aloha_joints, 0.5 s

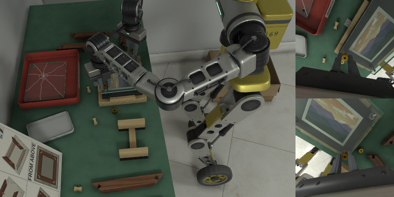R joints 97 22 -103 97 -84 79 -157, 427 -45 942, 0 0 -100, 79 -62 0, 19. L joints 75 24 -69 73 -108 100 157, 538 141 943, 0 0 -100, -92 -38 0, 19. Torso joints 416. Base. Camera 424 892 1834, -4 -61 -80, -100 6 0
[1.313, 0.422, -1.197, 1.274, -1.881, 1.748, 2.746, 0.17, 1.701, 0.376, -1.793, 1.701, -1.472, 1.379, -2.745, 0.17, 0.416, 0.000, 0.000, 0.000]

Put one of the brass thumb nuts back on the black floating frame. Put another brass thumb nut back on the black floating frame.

[1.299, 0.421, -1.204, 1.268, -1.889, 1.729, 2.741, 0.00, 1.683, 0.373, -1.803, 1.697, -1.488, 1.366, -2.744, 0.00, 0.416, 0.000, 0.000, 0.001]
